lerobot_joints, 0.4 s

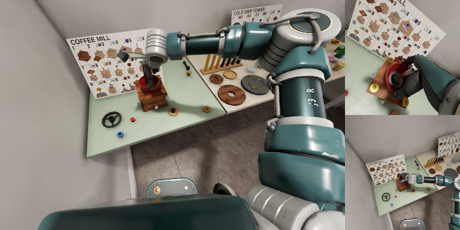R joints 105 24 -104 101 70 -60 73, 566 75 151, -4 10 -99, 97 26 -1, 90, tips 15 -6 124, 24 99 125, 6 99 126, -10 43 56, -22 41 51. Torso joints 574. Base. Camera 123 -7 522, 54 -4 -84, -7 -100 0
{"j1.pos": 105.3, "j2.pos": 23.7, "j3.pos": -103.6, "j4.pos": 100.6, "j5.pos": 69.8, "j6.pos": -59.6, "j7.pos": 73.0, "grip.pos": 94, "thumb_x.pos": 15.4, "thumb_y.pos": -5.7, "thumb_z.pos": 124.1, "index_x.pos": 23.6, "index_y.pos": 99.4, "index_z.pos": 125.1, "middle_x.pos": 6.1, "middle_y.pos": 99.3, "middle_z.pos": 125.7, "ring_x.pos": -10.4, "ring_y.pos": 42.7, "ring_z.pos": 56.2, "little_x.pos": -21.7, "little_y.pos": 41.3, "little_z.pos": 51.3, "t1.pos": 574.1, "forward.pos": 0.0, "left.pos": 0.0, "turn_left.pos": 0.0}

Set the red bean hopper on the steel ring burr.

{"j1.pos": 105.7, "j2.pos": 23.7, "j3.pos": -103.1, "j4.pos": 100.4, "j5.pos": 70.7, "j6.pos": -60.0, "j7.pos": 72.5, "grip.pos": 98, "thumb_x.pos": 15.3, "thumb_y.pos": -7.1, "thumb_z.pos": 124.1, "index_x.pos": 23.8, "index_y.pos": 101.0, "index_z.pos": 125.1, "middle_x.pos": 6.0, "middle_y.pos": 100.8, "middle_z.pos": 125.6, "ring_x.pos": -10.6, "ring_y.pos": 43.0, "ring_z.pos": 56.0, "little_x.pos": -21.2, "little_y.pos": 41.3, "little_z.pos": 51.3, "t1.pos": 574.1, "forward.pos": 0.0, "left.pos": -0.1, "turn_left.pos": 0.0}
